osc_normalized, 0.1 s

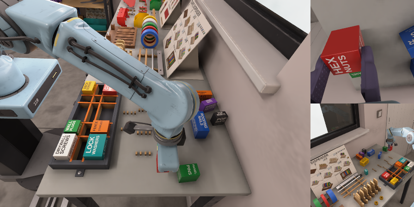R 680 -301 100, 1 0 -100, -1 100 0, 40. Base. Camera 630 -509 510, 5 69 -73, 100 -2 6

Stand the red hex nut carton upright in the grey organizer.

[-0.083, 0.080, 0.061, 0.000, -0.002, -0.125, 0.27, 0.000, 0.000, 0.000]
